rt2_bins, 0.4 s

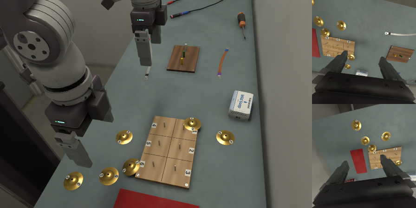R 400 -105 208, 0 0 -100, 0 100 0, 94. L 437 181 219, 0 0 -100, 0 100 0, 94. Camera 604 -309 555, -23 65 -73, 97 24 -9

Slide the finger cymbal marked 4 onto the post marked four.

0 128 128 128 128 128 128 0 128 128 124 128 128 128 0
